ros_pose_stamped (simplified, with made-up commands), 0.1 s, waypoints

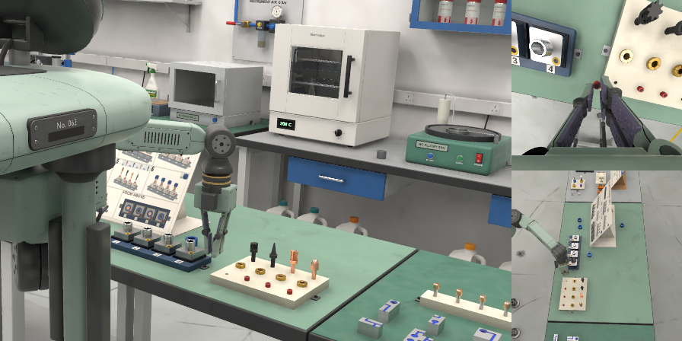R 719 -73 76, 0 0 -100, 1 -100 0, 11. Base. Camera -605 -614 584, 92 31 -22, 34 -94 7
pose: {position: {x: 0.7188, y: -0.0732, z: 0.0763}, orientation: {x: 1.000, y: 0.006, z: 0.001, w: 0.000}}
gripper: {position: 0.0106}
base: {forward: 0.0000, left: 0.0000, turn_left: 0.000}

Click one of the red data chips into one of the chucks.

pose: {position: {x: 0.7391, y: -0.0017, z: 0.0891}, orientation: {x: 1.000, y: 0.003, z: -0.001, w: -0.003}}
gripper: {position: 0.0000}
base: {forward: 0.0002, left: 0.0002, turn_left: 0.000}
